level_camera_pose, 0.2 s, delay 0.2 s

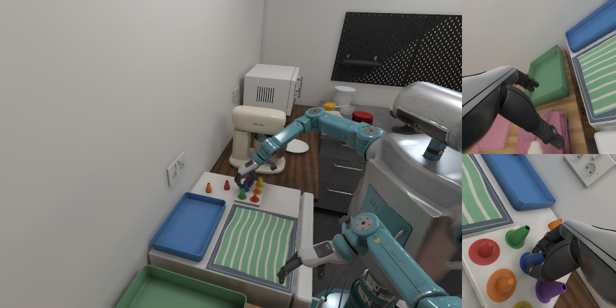R 86 735 935, 1 100 0, -99 1 -12, 21, tips 15 29 124, 21 65 125, 4 64 125. L 206 625 404, -17 99 -2, 98 17 12, 96, tips 15 12 123, 21 -106 124, 4 -106 125. Base. Camera 776, 1 51 86, 100 -2 0
R521684484501600500401501488021t500500500i500500500m500500500 L552656351483599498598517512096t500500500i500500500m500500500 B500500500

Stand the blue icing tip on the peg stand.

R521682484501600500401501488024t500498500i500502500m500502500
